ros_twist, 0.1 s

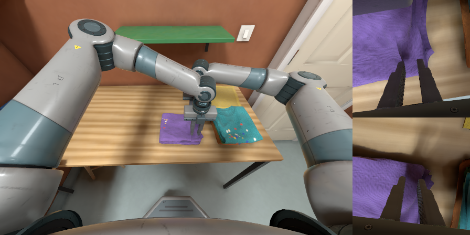R 594 -100 60, 0 0 -100, -3 -100 0, 22. L 466 -99 60, 0 1 -100, -2 -100 -1, 22. Base. Head 0 49. Camera 134 -3 556, 66 0 -75, 0 -100 0

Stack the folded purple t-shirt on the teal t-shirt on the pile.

right_twist: {linear: {x: -0.005, y: 0.144, z: 0.062}, angular: {x: 0.00, y: 0.00, z: 0.00}}
right_gripper: {position: 0.022}
left_twist: {linear: {x: 0.002, y: 0.148, z: 0.070}, angular: {x: 0.00, y: 0.00, z: 0.00}}
left_gripper: {position: 0.022}
cmd_vel: {linear: {x: 0.000, y: 0.000}, angular: {z: 0.00}}
head: {pan: 0.00, tilt: 0.00}
